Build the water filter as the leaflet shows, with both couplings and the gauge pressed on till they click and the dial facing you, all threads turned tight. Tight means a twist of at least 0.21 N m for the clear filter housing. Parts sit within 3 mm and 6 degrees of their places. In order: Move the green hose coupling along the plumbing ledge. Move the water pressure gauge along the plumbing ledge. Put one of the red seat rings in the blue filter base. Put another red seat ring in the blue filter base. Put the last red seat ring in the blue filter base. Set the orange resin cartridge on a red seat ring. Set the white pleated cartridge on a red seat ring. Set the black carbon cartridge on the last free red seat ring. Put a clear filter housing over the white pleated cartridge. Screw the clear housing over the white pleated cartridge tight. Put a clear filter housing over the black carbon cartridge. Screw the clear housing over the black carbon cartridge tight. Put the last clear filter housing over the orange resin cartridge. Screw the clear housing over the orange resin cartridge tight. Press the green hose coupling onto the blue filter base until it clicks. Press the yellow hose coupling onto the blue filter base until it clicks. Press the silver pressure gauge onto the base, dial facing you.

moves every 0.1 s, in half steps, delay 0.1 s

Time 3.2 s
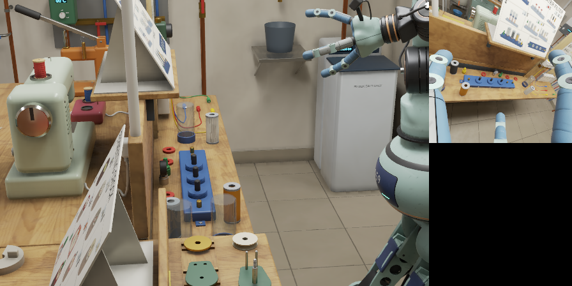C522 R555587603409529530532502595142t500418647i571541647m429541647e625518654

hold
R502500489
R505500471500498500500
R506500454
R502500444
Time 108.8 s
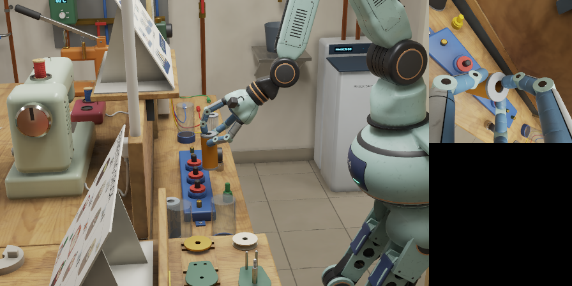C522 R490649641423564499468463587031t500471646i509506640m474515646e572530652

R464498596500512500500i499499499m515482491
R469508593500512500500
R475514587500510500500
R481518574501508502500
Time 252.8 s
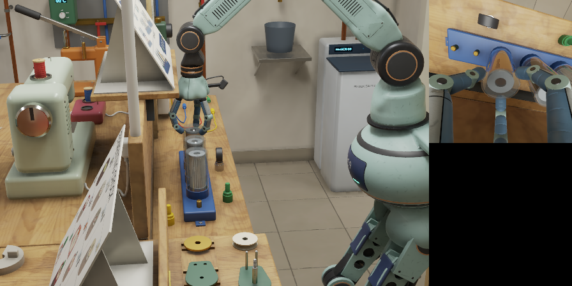C522 R483658666500600500451500413051t500467646i529516646m471518646e552543664

R500500500498602501500
R500500500500602500500
R498500501500604500500
R499500503498602501500
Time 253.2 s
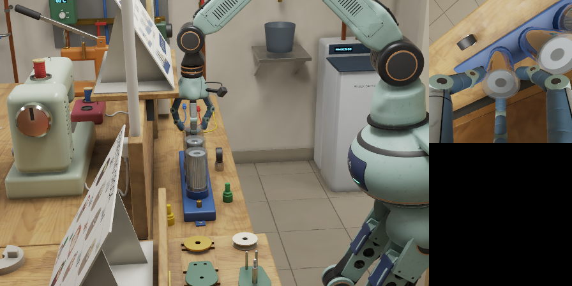C522 R483658666500600500404500470051t500467646i529516646m471517646e552543664

R501500502498604501500
R500500500500604500500
R498500501500602500500
R499500503498602501500
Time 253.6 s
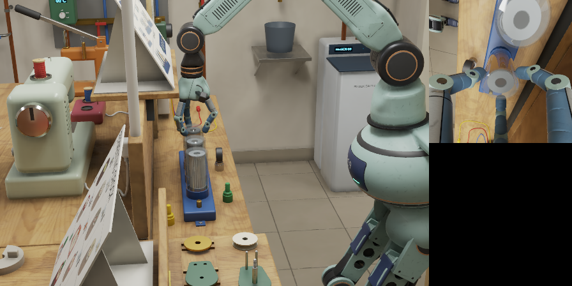C522 R483658666500600500411500546051t500467646i529516646m471517646e552543664

R501500502498602501500
R501500502498602501500
R501500502500604500500
R501500502500602500500
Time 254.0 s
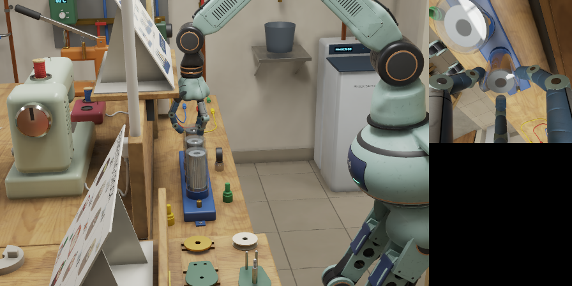C522 R483658666500600500468500595051t500467646i529516646m471517646e552543664

R501500502500602500500i474488489m522485490
R501500502498604501500
R501500502498588501500
R501500502500558500500
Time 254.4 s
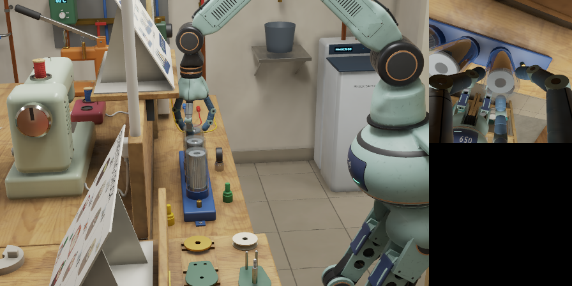C522 R483658666500600499532501595051t500467646i529516646m471517646e552543664

R501500502500540500500
R501500502500532500500
R501500502500532500500
R500500500500532500500
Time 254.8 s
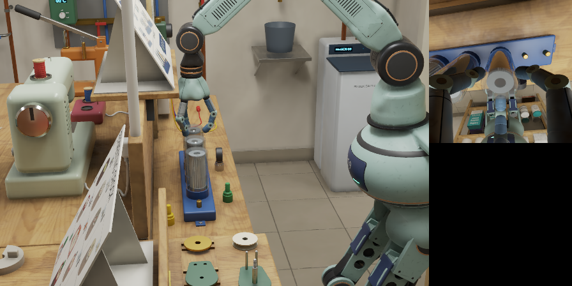C522 R483658666500600499559500581051t500466646i529515646m471517646e552543664

R500500500500532500500
R501500502500534500500i474490489m521484490
R501500502500530500500
R501500502500520500500
